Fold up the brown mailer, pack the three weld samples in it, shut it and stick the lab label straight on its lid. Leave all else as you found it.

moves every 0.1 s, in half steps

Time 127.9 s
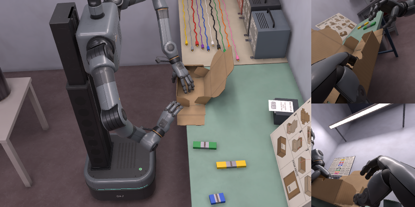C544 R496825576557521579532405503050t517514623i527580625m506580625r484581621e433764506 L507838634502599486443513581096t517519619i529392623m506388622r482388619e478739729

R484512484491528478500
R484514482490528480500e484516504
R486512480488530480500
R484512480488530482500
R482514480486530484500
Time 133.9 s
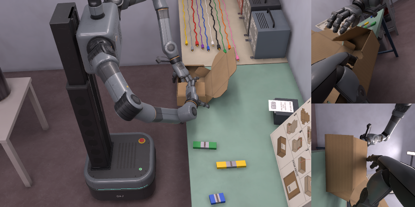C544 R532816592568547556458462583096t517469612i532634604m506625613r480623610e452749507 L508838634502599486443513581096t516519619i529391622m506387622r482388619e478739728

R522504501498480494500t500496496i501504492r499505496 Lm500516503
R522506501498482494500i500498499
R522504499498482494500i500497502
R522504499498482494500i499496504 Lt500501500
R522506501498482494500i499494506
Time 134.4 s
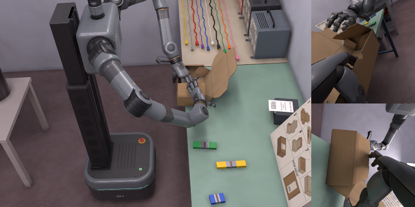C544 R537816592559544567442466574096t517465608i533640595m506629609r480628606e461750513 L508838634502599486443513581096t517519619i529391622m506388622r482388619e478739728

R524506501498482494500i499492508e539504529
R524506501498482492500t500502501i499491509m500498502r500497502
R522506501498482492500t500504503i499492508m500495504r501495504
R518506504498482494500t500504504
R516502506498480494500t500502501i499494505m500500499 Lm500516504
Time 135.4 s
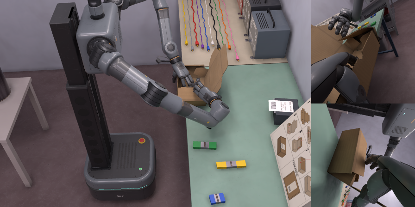C544 R542816596534542584416474547096t517488621i531618614m506618615r480623611e477754530 L508838634503599486443513581096t517519619i529391622m506388622r482388619e478739728

R506498510498488496500t499499500i500498501r500496503
Rt499496499i500500501m500501501
R502500504t499501500i499491506m500491507r501494504 Lt500501500
Rt499494498i500501500m500503499r500504497
Rt499500499i500494504m500494505r501490506 Lm500515503
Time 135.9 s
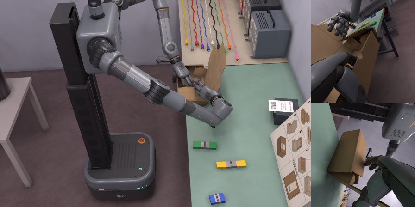C544 R543815597530542586413475542096t518487621i530615617m506614619r481617615e478755533 L508838634503599486443513581096t517520618i529391622m506389622r482388619e478739728

Rt499499499i500497503
R502502502498500500500t499499499i500497502m500496503r501491505
R500500500t499495498i500498501r500499500
R496500498t499491496i500501499m500505497r499507496
R496500498t499493497i500501500m500503499r499506497 Lt499499500
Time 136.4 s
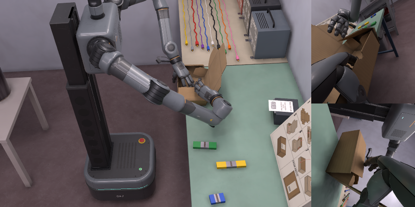C544 R542815597530542586413475543096t517482619i530614618m506613620r482612618e478754532 L508838634502599486443513581096t517520618i529391622m506389622r482388619e478739728

R494500498t499497498i500500501r500503498 Lm500514504
R494500496500502500500t500498499i500501500
R494500496t500504502i500496502m500496502r500497502
R492502498t500503501i500497501m500498500r501495504
R494502496498502500500t500507503i500495502m500498501r501494504
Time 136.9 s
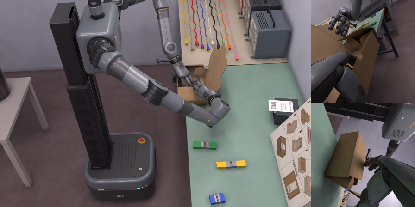C544 R540815597531542585413475544096t517479617i530614619m506614621r481614617e477753529 L508838634503599486443513581096t517519618i529391622m506388622r482388619e478739728

R494502496t500509503i500495502m500498500
R494502496500502502500
R496502498t500506502i500496502m500497501r500499501
R496502500500502500500t500504501r500499501 Lt500501500
R494502500i500497501r500498501
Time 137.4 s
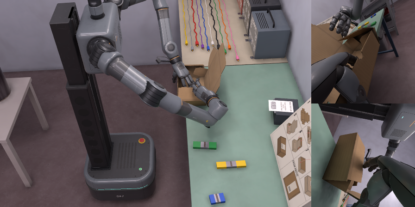C544 R538814596532543584415474546096t517489621i529607622m506610622r482608621e475752526 L508838634503599486443513581096t517519618i529390622m506388622r482388619e478739728

R494502500498502500500t500503501m500498501 Lm500514503
R496500500498504500500i500498501m500498501r500498500
R496500500
R494502502500504500500t499502501m500499501r500499500 Lt500499500i500498499
R494502502t499506502i500496502m500495502r500496500
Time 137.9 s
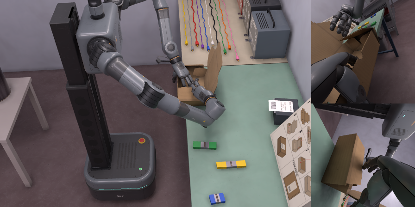C544 R537814596535543583416474548096t518491622i529604623m506608623r482606621e473750523 L508838634503599486443513581096t517520618i529390622m506388622r482388619e478739728

R494502502498504500500i500496502r500495500
R496500502498504502500t500505502m500496502
R496500502500504502500t500511503i500495502m500492501r500497500
R494502502500504500500i499491501m500492500r501492500
R494502502498506500500 Lm500513503
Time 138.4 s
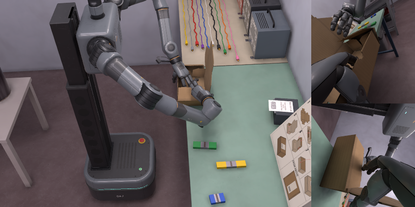C544 R534814596538544581419474552082t518500625i528598626m506598625r483598621e470749521 L508838634503599486443513581096t517519618i529391622m506389622r482388619e478739728

hold
Rt499504500m500499500r500498500
Rt499504500i500497500m500499500
R502502502500500500500m500498500r500499500 Lt499501500
Rt499503500r500498500
R500504502498500492500i500497500m500498500e502490498 Lm500513503
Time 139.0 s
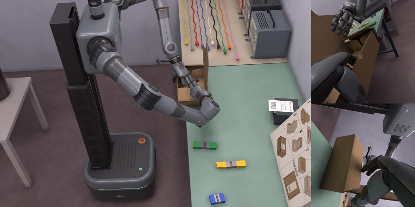C544 R534814596539544580420474554072t518505626i528592626m506594625r483592621e469749520 L508838634503599486443513581096t517520618i529391622m506388622r482388619e478739728

R500508504493502478500t499503500r500498500e490488488
R498512506491504470500i500497500e484490482 Lt500499500
R496514506491504468500t499503500m500499500r500498500e478496481
R496516508487506472500t500503500i500497500e478492481 Lt500499500m500512503
R496518510483510476500m500498500 Lt500499500
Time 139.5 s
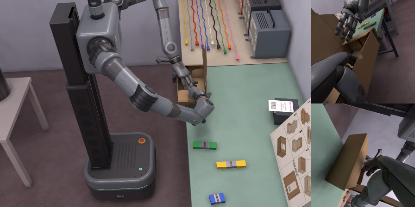C544 R533816597551539577418495557069t517506625i528591625m506593625r484590621e466747516 L508838634503599486443513581096t517520618i529391622m506388622r482388619e478739728

R494520510476512485500t500502500i500499500m500499500r500501500
R496524510470512495500t498497499i500502500m500502500r500503500
R500524508474508499500t497493499i501506500m500504500r499506500
R502524504484504498500t497493499m500505500r499506500 Lt500501500
Rt496494499i501509499m500503500
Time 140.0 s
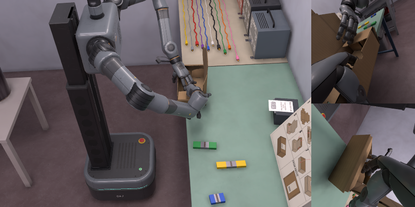C544 R532817598560547565423511563078t520498624i527589626m506595625r483595621e463742513 L508838634502599487443512581096t517519618i529391622m506388622r482388619e478739728

Rt496497499i501510499
Rt496499499i501511498
Rt496500500i501512498
R502522504t496501500i501513497
Rt496502500i501514497
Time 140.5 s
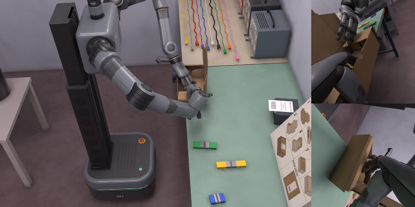C544 R533818598560547565423511563084t517494623i528591625m506597625r483596621e464742513 L508838634503599487443512581096t517520618i529391622m506388622r482388619e478739728

Rt496503500i501515497
R500522502492504502500t496500500i502519496m500503500r500504500
R502522498494512516500i502520496
R502522496497516526500t497499500i502520495m500503500
R500522496497518530500i502518494
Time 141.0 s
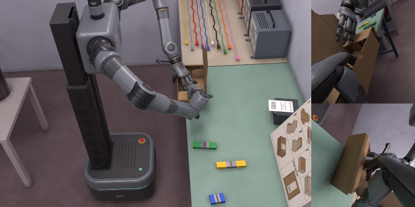C544 R533819598558556560428500570095t514493623i529609622m506600625r483600621e464742513 L508838634502599486443512581096t517520618i529391622m506388622r482388619e478739728

R502518492499518530500t500498500i501510496m500503500r500502500
R502514488505518530500t503498500i500504498
R502514488509516532500t503505501i499494503m500495500r500496500 L494518500
R500514490509516532500i498483505m500495500r500496500
R498512492511520526500i499494502
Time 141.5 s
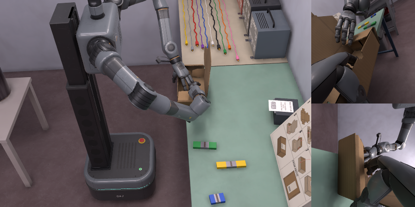C544 R533822595550567555442478579091t516496624i529609622m506598625r483598621e465743514 L508838634502599487443512581096t517520618i529391622m506388622r482388619e478739728

R490512494510526516500t501505501i500496502m500501500
R486510496510530508500t502523502i500491503m500496500r500501500
R486506500510530504500t502536500i499479505m500491500
R488504504508524502500t502538497i498477504m500489500
R492504508506516502500t501535494i498475504m500489499r500499500 L494520502
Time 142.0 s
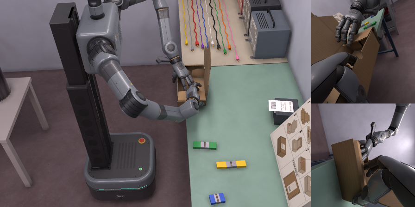C544 R530824595557567548466465587069t517510626i529601625m506589625r483598621e456747509 L508838634502599487443512581096t517520618i529391622m506388622r482388619e478739728

R494502508504510502500t502533493i498475504m500492499r500495500 Lm500512504
R494502510506508502500t504533492i498475503m500494499r501494500
R494502512506508500500t504532491i498474501m500495499r501493500
R492502514506508500500t505537488i498470498m500490498r501492500e490512498 Lt500499500
R492502514504508502500t507540488i498469497m500489499r501489500
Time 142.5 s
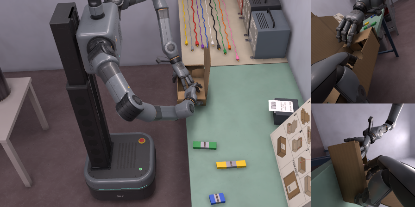C544 R529825596561565545477460589055t513513624i528593625m506577623r484588621e452750508 L508838634503599486443513581096t517519618i529391622m506389622r482388619e478739729

R492502514504506502500t507539488i498472497r501490500 L494520502
R492502516502508500500t508535491i498478498m500496500 Lm500511503
R490504518498510500500t509530494i499483499m500499500
R492504516496510500500t506517496i499487498m500495500r500497500 Lt499501500
R494502520496510502500t503504500i500498500m500496501r501492500 Lm500510503
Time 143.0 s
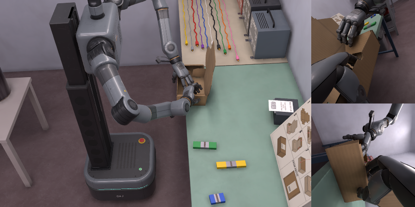C544 R527825597564566538486461591026t516529621i526574624m506571623r485579621e447754507 L508838634503599486443513581096t517520618i529390622m506390622r482388619e478740729

R495504522494510502500t502503500i500499500m500498500r500496500
R495506522494510502500t501502499i500501500m500503499r500502500 Lm500509503
R498510518494512504500i500502500m500504499r499506500 Lm500509503
R500510514490512506500t503505499i500503500m500504500r499506500 Lm500509503
R502510510488510506500m500501500r500502500 Lt500499500m500508503
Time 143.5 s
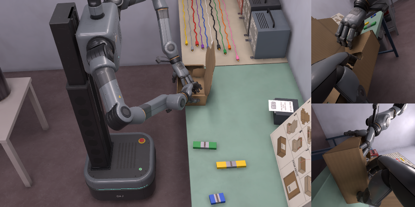C544 R526826599566571525497469595036t512522622i526576624m506573623r484581621e439763507 L508838634503599486443513581096t516520618i529390622m506389622r482388619e478739729

R502510508488508506500r500499500 Li500499499
R502508506488510508500t504508498m500499500r500496500 Li500499499
R502508504488510508500t505510498r500495500
R502506504490508506500t505511498 Lm500508503
Rt504501502i500500501m500503502r500496499 Lt500501500
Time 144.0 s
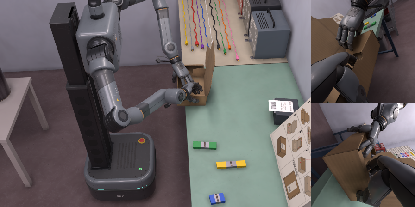C544 R526828599563577513506479598035t514524622i526578624m506572623r485576621e436770510 L508838634503599486443513581096t517519618i529393623m506389622r482388619e478739729

R500504504500502502500t503502501i500497501m500502502r500495499
Rt502505500i500496500m500501501
Rt501505499i500497500 Lm500508503
Rm500499500r500498500
Rt501503500i500499500 Lm500507503
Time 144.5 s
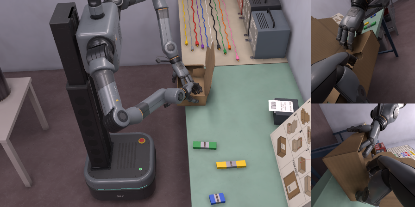C544 R526828599563577512507479598037t515522623i526577625m506574624r485571621e435770510 L508838634503599486443513581096t517520618i529393623m506389622r482388619e478739729

R504502502496500502500t501507499i500497499m500498500
R506502502484500510500t502516497i500492499m500496499e524492501 Lt500499501
R508504500474498517500t502523494i499488498m500494498
R508504502468498519500t502519496i499490499m500496499 Lt500499500
R510502504466500517500t501514497r500498500 Lt500499500
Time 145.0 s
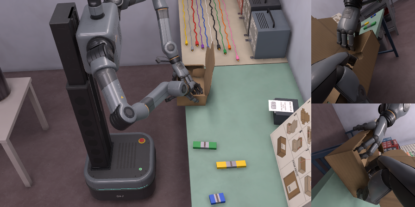C544 R526828598554584496508499600027t515528623i526573624m506568623r485570621e443767511 L507838634503599486443513581096t517519619i529393623m506388622r482388619e478739729

R510504506466500515500t500507499i500495500m500500501 Lt500499500
R510508504466502513500t499504499i500497500m500502501 Lt500499500m500507502
R512512504464502513500t498502499i500499500
R514514502462502515500t499501500i501500500m500502501
R514516500462502515500t500502500
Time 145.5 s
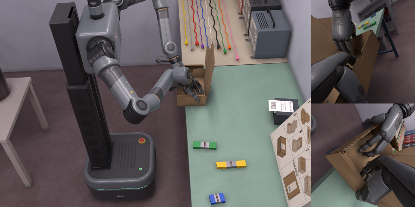C544 R527829599543585469507530595034t516523624i526575625m506570624r485569621e457767518 L507838634502599487443512581096t517518619i529393623m506388622r482388619e478739728

R512516498466502511500t499508499i500495500m500499500
R510518494480502506500t503523494i499488498m500495498
R510518494t504537487i498480496m500492497
R508520494t504541484i498478495m500492497
Ri498477494
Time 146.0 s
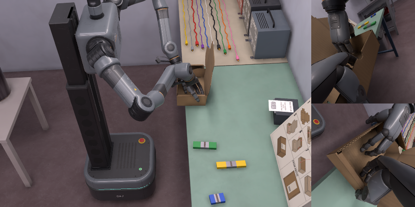C544 R527829599540584462507538592030t517525623i526575624m506568623r485569621e462767522 L507838634502599487443512581096t517518619i529393623m506388622r482388619e478739728

R508520496 Lm500508503
R508522498 Lt500501500
R508520496
R508518494490500502500
R508518492 Lm500509504
